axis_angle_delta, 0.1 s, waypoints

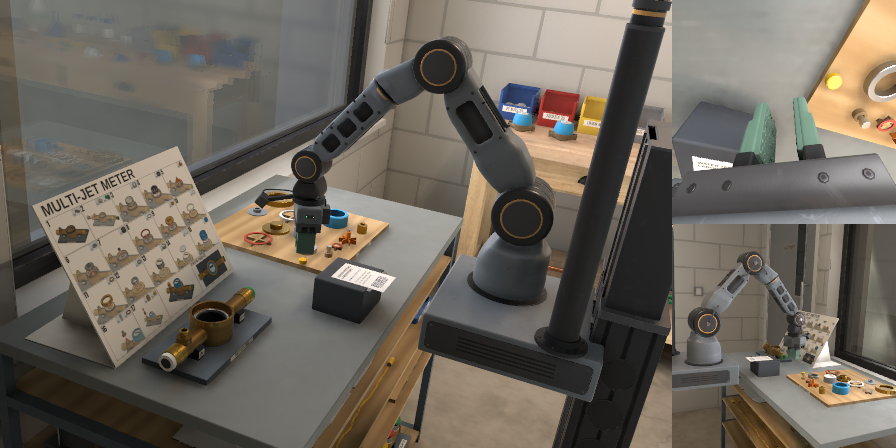R 496 24 86, 0 0 -100, 49 -87 0, 21. Base. Camera -25 1240 694, 32 -87 -38, -92 -39 10

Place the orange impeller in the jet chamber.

position: -1.2 -10.0 -0.6; rotation: -0.57 -0.48 0.67 0.5
base: 0.0 0.0 0.0
